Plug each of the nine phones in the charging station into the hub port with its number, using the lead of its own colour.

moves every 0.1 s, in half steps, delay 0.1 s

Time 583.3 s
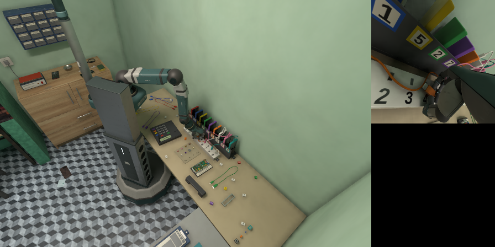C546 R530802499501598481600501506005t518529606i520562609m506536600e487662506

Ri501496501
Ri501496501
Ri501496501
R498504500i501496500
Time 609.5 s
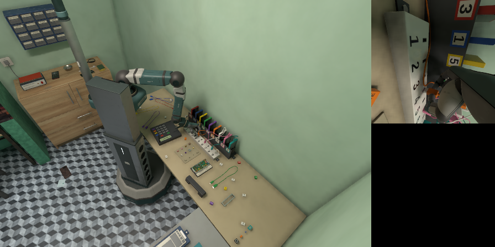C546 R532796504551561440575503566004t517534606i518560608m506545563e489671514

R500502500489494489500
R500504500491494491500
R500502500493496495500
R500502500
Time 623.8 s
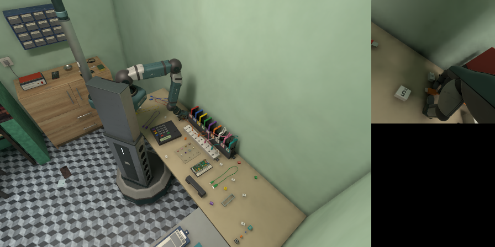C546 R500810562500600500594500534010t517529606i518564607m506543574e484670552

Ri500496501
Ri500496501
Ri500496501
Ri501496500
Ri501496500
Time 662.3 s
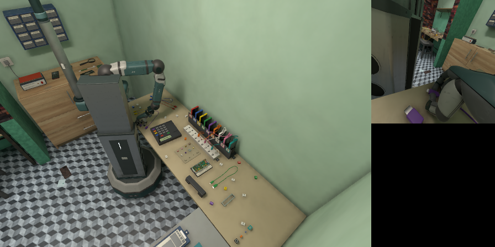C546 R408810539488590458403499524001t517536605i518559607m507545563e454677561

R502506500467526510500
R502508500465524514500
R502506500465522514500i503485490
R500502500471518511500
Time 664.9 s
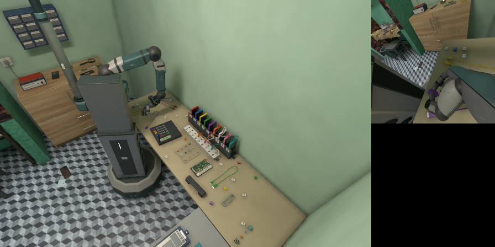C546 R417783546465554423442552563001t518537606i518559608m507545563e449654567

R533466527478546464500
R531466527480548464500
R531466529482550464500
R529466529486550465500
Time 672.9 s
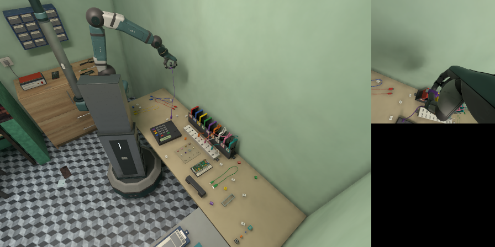C546 R475689572489599494594513532001t518536606i519559608m507545563e380592540

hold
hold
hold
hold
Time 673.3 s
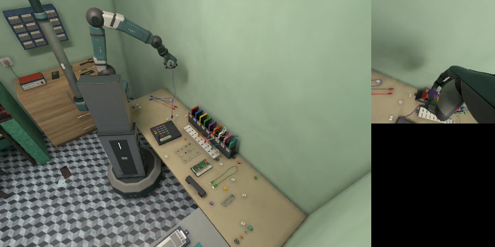C546 R475689572489599494594513532001t518536606i519559608m507545563e380592540

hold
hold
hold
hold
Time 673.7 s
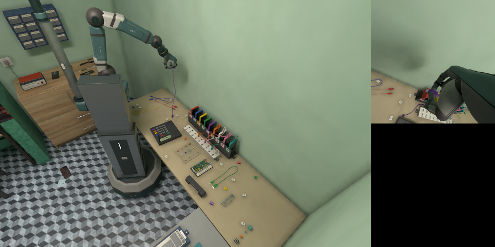C546 R475689572489599494594513532001t518536606i519559608m507545563e380592540

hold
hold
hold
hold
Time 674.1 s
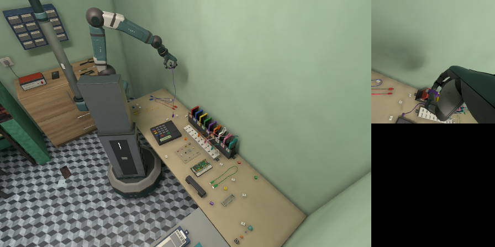C546 R475689572489599494594513532001t518536606i519559608m507545563e380592540

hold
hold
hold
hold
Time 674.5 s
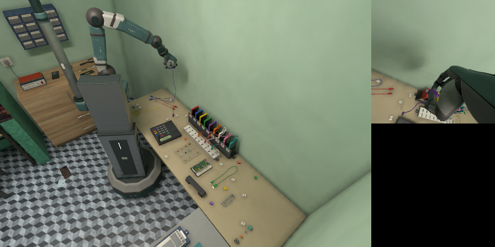C546 R475689572489599494594513532001t518536606i519559608m507545563e380592540

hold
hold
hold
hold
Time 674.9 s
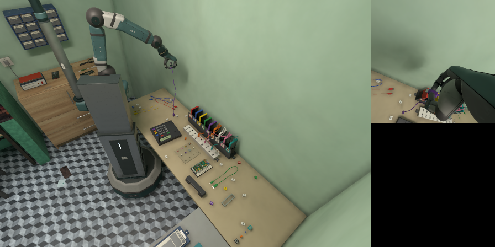C546 R475689572489599494594513532001t518536606i519559608m507545563e380592540

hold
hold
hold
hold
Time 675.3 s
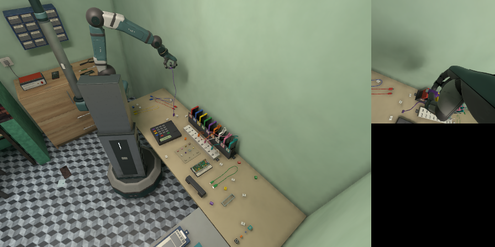C546 R475689572489599494594513532001t518536606i519559608m507545563e380592540

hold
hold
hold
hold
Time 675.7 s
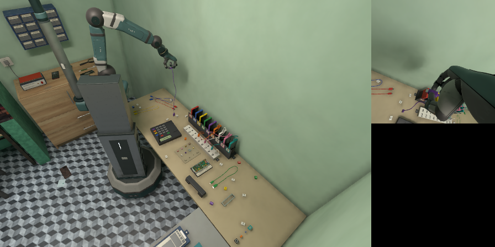C546 R475689572489599494594513532001t518536606i519559608m507545563e380592540

Rt501522486i505477481
hold
hold
hold
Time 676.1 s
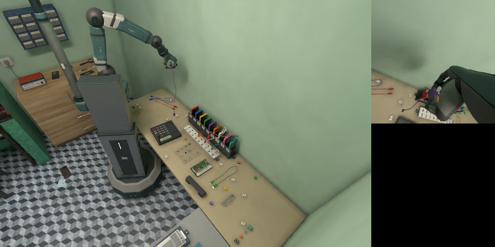C546 R475689572489599494594513532001t517536606i519559608m507545563e380592540

hold
hold
hold
hold
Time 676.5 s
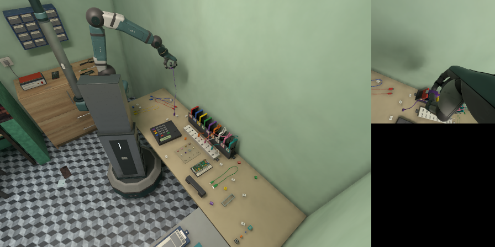C546 R475689572489599494594513532001t517536606i519559608m507545563e380592540

hold
hold
hold
hold
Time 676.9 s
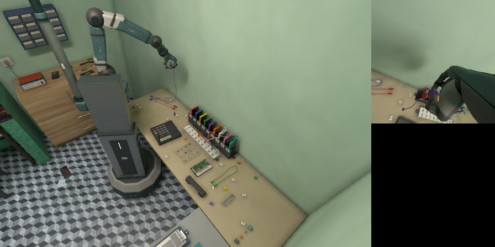C546 R475689572489599494594513532001t517536606i519559608m507545563e380592540

hold
hold
hold
hold
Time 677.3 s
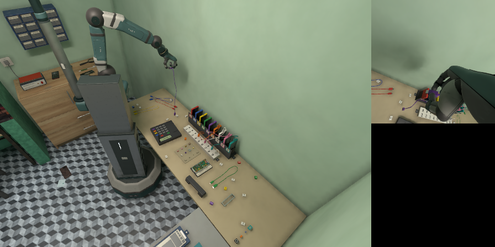C546 R475689572489599494594513532001t517536606i519559608m507545563e380592540

hold
R508510497500502502500
R515520492
R519524492498502500500
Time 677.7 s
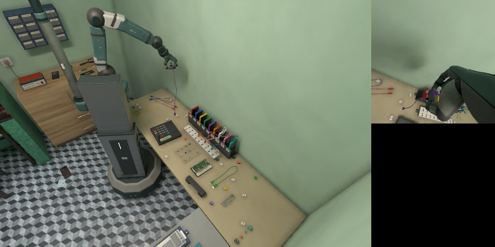C546 R476690571488599494594513531001t517536606i519559608m507545563e381592540

R519524492498502500500
R517524490
R517524490498502500500
R517522490
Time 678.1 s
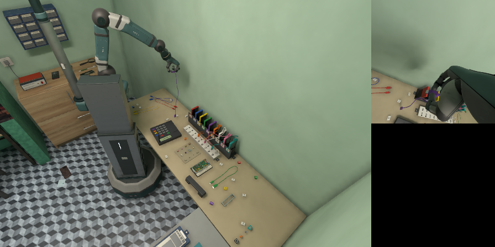C546 R480696569487599493595514529001t517536606i519559608m507545563e388593542

R517522488500504500500
R517520486500504500500
R517522486498502500500
R520526484498502502500
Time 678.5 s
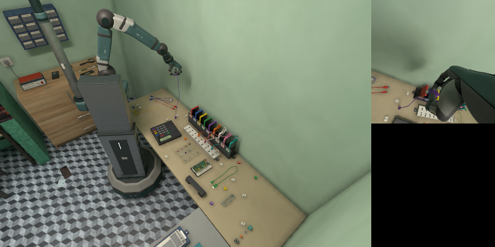C546 R484700567487599493595515527001t517536606i519559608m507545563e392594543

R526530481498502500500
R532538477498502500500
R533542472498504500500
R537544470498504500500
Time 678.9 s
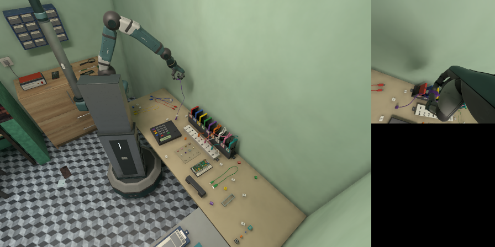C546 R489708563485599491595516525001t516536606i519559608m507545563e400597543

R539546470496502500500
R543546465496500496500
R544546461493496493500t504522486
R550546455491490487500
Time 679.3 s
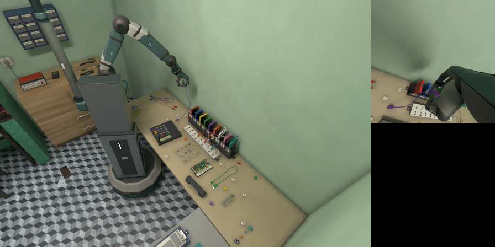C546 R498718556486598489596516524001t516536606i519559608m507545563e412602543

R557544446486486481500
R560544439481480476500
R564542439477478472500
R564542437475478472500
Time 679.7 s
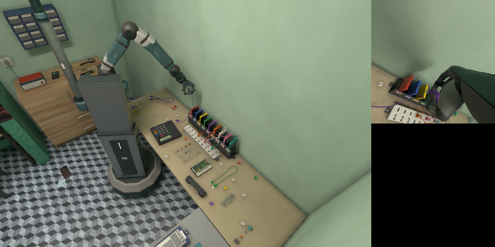C546 R511728543502597477594506535001t517536606i519559608m507545563e423609540

R564542437473478473500
R564542439471478473500
R566544441471480475500
R569546447471482477500
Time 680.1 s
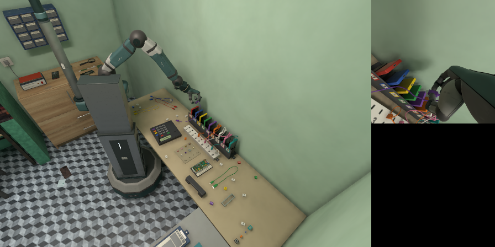C546 R526737530525588460587498549001t517536606i519559608m507545563e434618536

R569548452472484479500
R572548456472486481500
R572550458474488483500
R570550462474488483500
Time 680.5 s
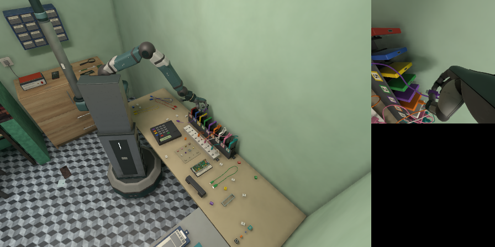C546 R542747518542574447581497559001t517536606i519559608m507545563e445634532

R567548467474490485500
R554548478481492488500
R540544494489494491500
R527538505
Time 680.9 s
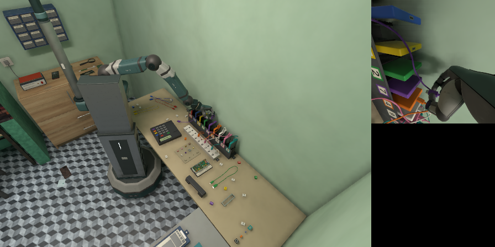C546 R555758512552561439576500565001t517536606i519559608m507545563e453652529

R515530510498498498500
R507518509
R503508506
R502502504500500500500
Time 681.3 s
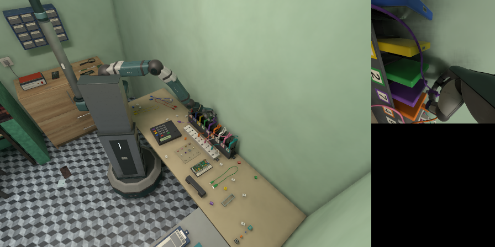C546 R559763513553559439575500566001t517536606i519559608m507545563e455661530

R500502502
hold
hold
hold
R496502496502502498500t504520488i505479482
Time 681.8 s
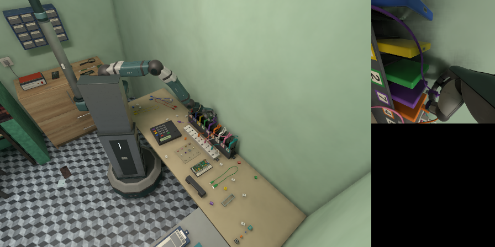C546 R559763513553559440575499566001t517536606i518559608m507545563e455661530

R491506495501502494500t504519489i505480483
R491506493501502494500t504518490i505481484
R493506495502502496500t503517490i505481485
R496506496t502517491
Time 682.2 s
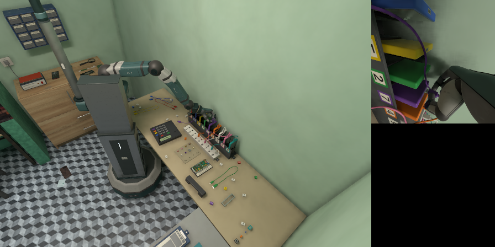C546 R557764512555558439576496565001t519536607i518558607m507545563e455662529

R498508498i504483488
Rt501517491
R502506500500500500500
R504506500t501516491
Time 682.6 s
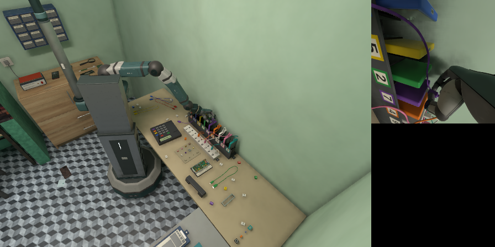C546 R557765512555558439576495565001t519536607i518558607m507545563e455662529

R504506500
R504506500
R504506500
hold
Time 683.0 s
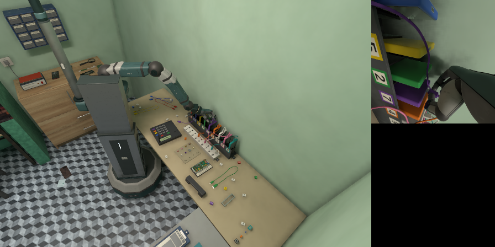C546 R558765512555558439576495565001t518536607i518558607m507545563e456663529

hold
hold
hold
hold
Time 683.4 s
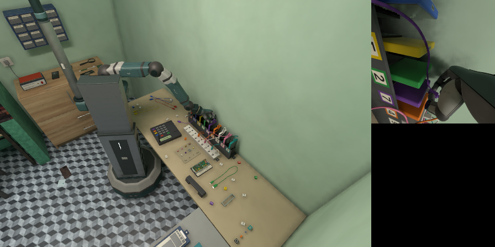C546 R558766512555558439576495565001t518536607i519558607m507545563e456663529

hold
R502500498
hold
R502496498
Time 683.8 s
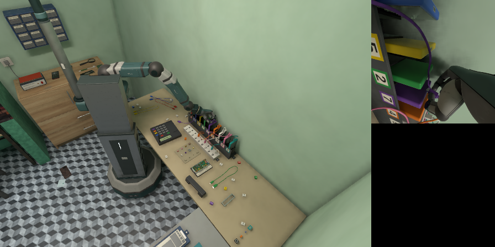C546 R558766512555558439576495565001t518536607i519558607m507545563e456663529

R502490498
R506490495498500500500i504485489
R507496491
R505500491498500500500
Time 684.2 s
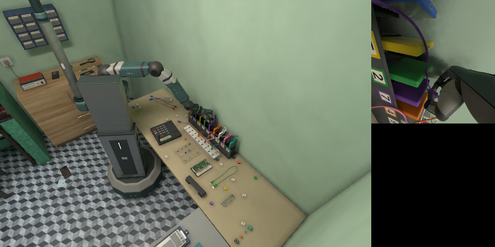C546 R559765512555557439576496565001t519536607i519558607m507545563e455663529

R504500496498500500500t501518489i503485492
hold
hold
R500500500
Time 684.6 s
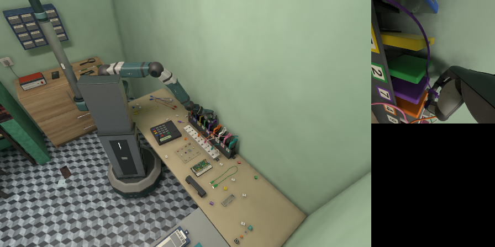C546 R559765510555557438576497565001t519536607i519558607m507545563e456663528

hold
Rt501518488i503484490
hold
hold
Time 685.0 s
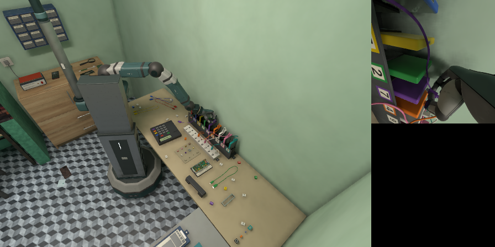C546 R560765510555557438576497565001t519536607i519558607m507545563e456663528

R500500502488494503500
R500502504480490504500t501517489i502485491
R500502504486492501500t501517490
R498504500t501516490i502486492
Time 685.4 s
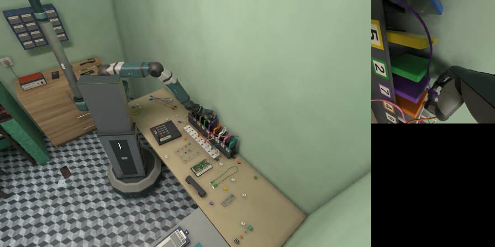C546 R560765511557552436573504568001t518536607i520558608m507545563e456664529

R496502500
R496502500
R498500500
R496502500
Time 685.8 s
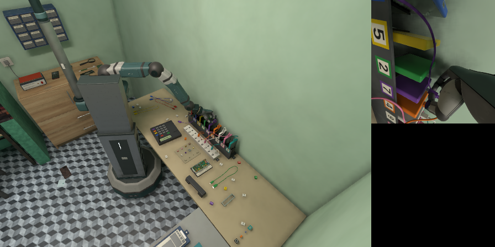C546 R559765511557552436573504569000t518536607i518558608m507545563e456664529

R496502500
R496502500
R496502500
hold
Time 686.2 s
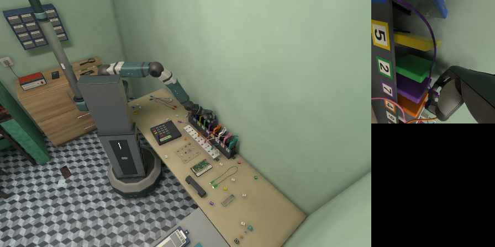C546 R559765511557552436573504569000t518536607i518558608m507545563e456663529

hold
hold
hold
Rt502517490i503485491
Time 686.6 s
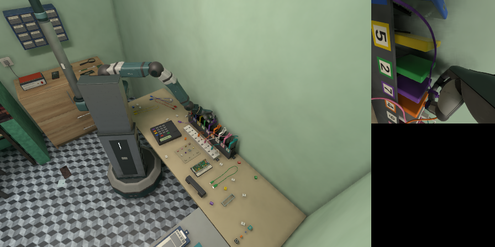C546 R558765511557552436573504569000t518536607i518558608m507545563e456663529

R500502502500500502500t502518489i504484490
R500502504509504507500
R500502504516508514500t502518488
R500502502514508515500i504483489
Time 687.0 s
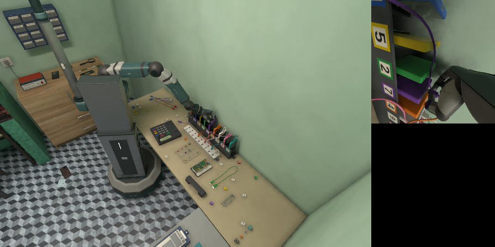C546 R558766511554557438574504567000t517536607i518558608m507545563e455662529

R498504500509504507500
R496504500493496493500
R496506500480490482500
R498506500478488478500
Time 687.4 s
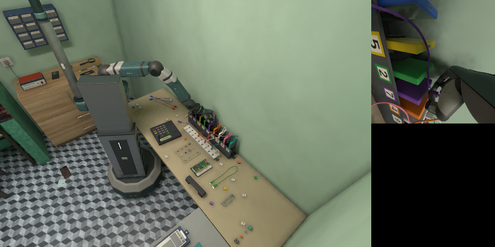C546 R558766511552559438575504566000t517536607i518558608m507545563e455662529

R500506500482492482500
R500504500496498496500
R500504500509504511500
hold
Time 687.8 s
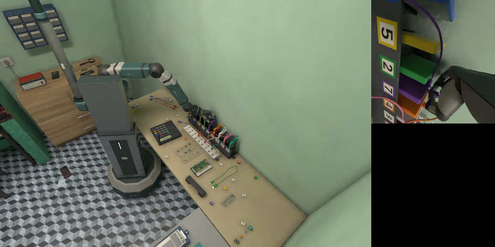C546 R558766511561546435571504570000t517536607i518558608m507545563e456665529

R500504500504502504500
hold
hold
hold
